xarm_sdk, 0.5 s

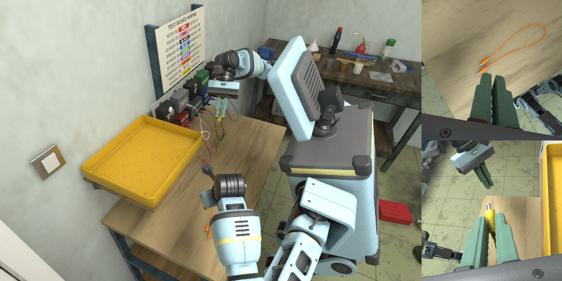R 437 88 469, -25 75 -61, 95 32 1, 10. L 352 299 276, 34 -28 -90, -64 -77 0, 4. Base. Camera 143 738 981, 34 -67 -66, -89 -46 1
right.set_servo_cartesian([436.7, 88.2, 469.3, 179.0, -52.5, 109.4])
right.set_gripper_position(78)
left.set_servo_cartesian([352.2, 299.3, 275.8, -179.9, -26.2, -39.9])
left.set_gripper_position(28)
base.move(0.0, 0.0, 0.0)

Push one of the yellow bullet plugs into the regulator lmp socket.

right.set_servo_cartesian([467.4, 145.9, 552.1, 178.7, -55.4, 92.5])
right.set_gripper_position(0)
left.set_servo_cartesian([351.9, 299.4, 276.0, -179.9, -26.2, -39.9])
left.set_gripper_position(53)
base.move(0.1, 0.0, 0.0)
